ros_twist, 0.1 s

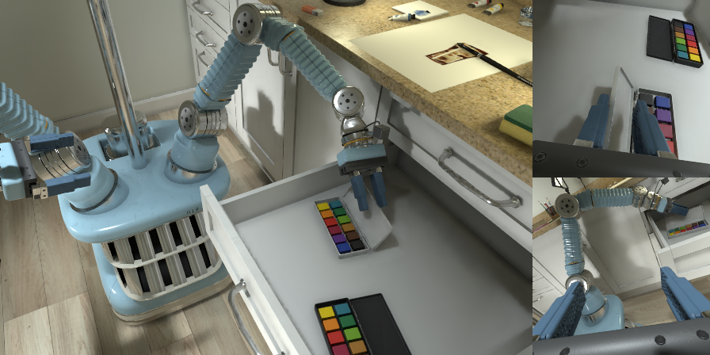R 396 -154 217, -13 97 -21, 97 7 -25, 94. L 635 378 71, 77 -19 -61, -22 -98 2, 32. Camera 1110 -116 710, -67 34 -66, 46 89 -1

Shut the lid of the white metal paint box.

right_twist: {linear: {x: 0.000, y: 0.000, z: 0.000}, angular: {x: 0.00, y: 0.00, z: 0.00}}
right_gripper: {position: 0.094}
left_twist: {linear: {x: -0.017, y: -0.074, z: 0.049}, angular: {x: 0.00, y: 0.00, z: 0.00}}
left_gripper: {position: 0.032}
